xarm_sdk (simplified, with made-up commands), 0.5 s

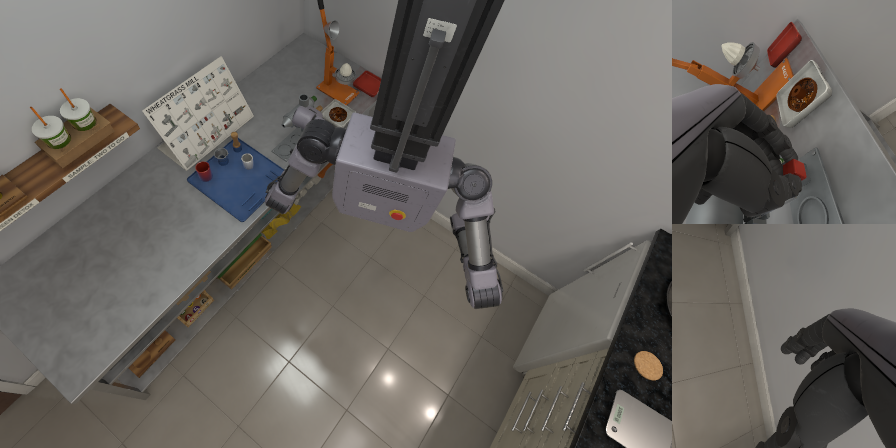R 201 -386 55, -15 -36 -92, 93 26 -25, 96, tips 15 -12 123, 26 105 124, 5 106 125, -16 106 122, -40 102 103. L 430 355 153, 10 21 -97, -97 24 -5, 6, tips 15 -37 124, 22 -62 126, 5 -55 124, -12 -43 56, -28 -40 51. Base. Camera -674 35 1475, 46 7 -88, 27 -96 7
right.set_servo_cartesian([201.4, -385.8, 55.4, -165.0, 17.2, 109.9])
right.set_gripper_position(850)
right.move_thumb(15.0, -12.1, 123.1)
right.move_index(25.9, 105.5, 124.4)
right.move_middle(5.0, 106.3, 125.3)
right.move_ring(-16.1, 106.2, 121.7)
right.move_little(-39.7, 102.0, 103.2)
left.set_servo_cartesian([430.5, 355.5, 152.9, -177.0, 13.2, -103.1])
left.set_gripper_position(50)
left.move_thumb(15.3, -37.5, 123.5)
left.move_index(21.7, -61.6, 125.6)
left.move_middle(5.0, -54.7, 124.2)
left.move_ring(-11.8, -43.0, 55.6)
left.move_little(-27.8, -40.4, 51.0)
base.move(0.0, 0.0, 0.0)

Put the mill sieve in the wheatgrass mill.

right.set_servo_cartesian([201.3, -386.0, 55.4, -165.0, 17.2, 109.9])
right.move_thumb(15.0, -12.0, 123.1)
right.move_index(25.9, 105.4, 124.4)
right.move_ring(-16.1, 106.2, 121.8)
left.set_servo_cartesian([435.4, 368.1, 152.5, -177.0, 13.2, -103.1])
left.set_gripper_position(0)
left.move_thumb(19.5, -59.7, 114.5)
left.move_index(19.7, -41.6, 117.6)
left.move_middle(5.0, -51.7, 123.2)
left.move_ring(-11.7, -43.0, 55.5)
left.move_little(-27.6, -40.5, 51.0)
base.move(0.1, -0.1, 0.0)
